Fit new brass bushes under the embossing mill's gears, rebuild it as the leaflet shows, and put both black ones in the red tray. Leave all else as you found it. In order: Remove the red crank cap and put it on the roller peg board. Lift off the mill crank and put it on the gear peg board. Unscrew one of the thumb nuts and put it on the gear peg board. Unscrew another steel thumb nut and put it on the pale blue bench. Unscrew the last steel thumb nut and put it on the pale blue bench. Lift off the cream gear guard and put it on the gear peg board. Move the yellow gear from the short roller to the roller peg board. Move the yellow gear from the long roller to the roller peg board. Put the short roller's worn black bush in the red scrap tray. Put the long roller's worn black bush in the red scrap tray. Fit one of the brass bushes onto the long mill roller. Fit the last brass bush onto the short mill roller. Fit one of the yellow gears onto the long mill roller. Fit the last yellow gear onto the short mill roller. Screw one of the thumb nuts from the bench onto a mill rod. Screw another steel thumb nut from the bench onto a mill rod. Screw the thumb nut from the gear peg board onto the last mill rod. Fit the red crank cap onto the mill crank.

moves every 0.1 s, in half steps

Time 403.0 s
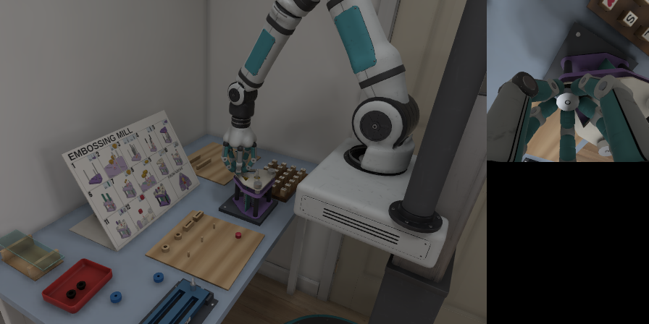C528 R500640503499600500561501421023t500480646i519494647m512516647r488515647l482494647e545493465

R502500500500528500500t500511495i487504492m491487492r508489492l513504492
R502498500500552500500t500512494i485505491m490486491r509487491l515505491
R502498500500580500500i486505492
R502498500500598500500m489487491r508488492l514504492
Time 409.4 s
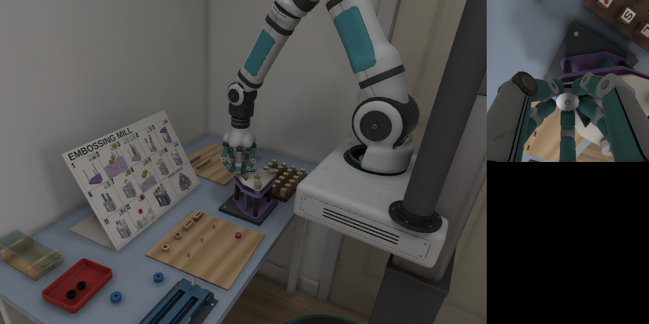C528 R500640502500600500557500418026t500479647i520494647m512517647r487517647l479493646e545493465

Rt500501500i497501500m498497500r503496500l504502500
Rt500499499i499500499m500499499r501500499l504502500
R502500500t500503499i495501498m498496498r503497498l503501499
R502500500500514500500t500510496i486504493m492489493r508490494l510503494
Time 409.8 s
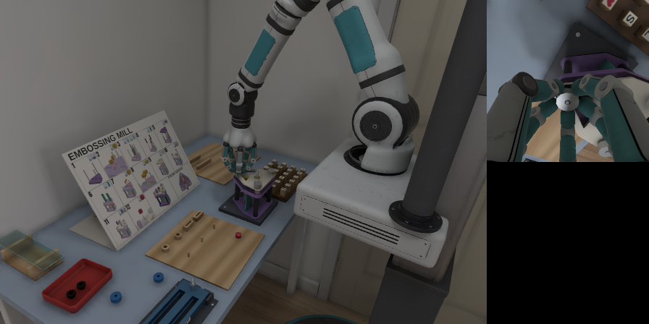C528 R500640503499600501561501421023t500480646i519494647m511516647r489516647l481494647e545493465

R502500500500536500500t500515493i479506488m488483488r512484489l517506489
R502498500500562500500m488483488r512483489l518505489
R502498500500584500500
R502498500500496500500t500515492i479507487m487482487r511483488l518505489
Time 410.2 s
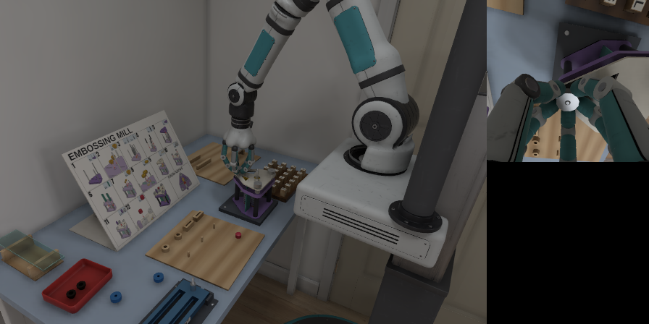C528 R500640502500600501521501402020t500482647i517495647m510514646r490514646l483495646e545493465

hold
Rr512484488
Rm488482488
hold
Rt500514492i480505488m489483489r512485489l516506490
